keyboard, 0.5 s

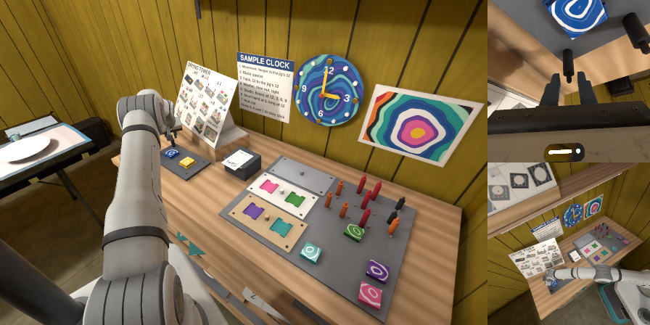R -371 585 947, -19 86 48, -93 0 -36, 26. Camera 660, -2 63 78, 100 4 0

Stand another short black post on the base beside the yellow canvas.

> d70 r46 s54 k2 e1 l1 z4
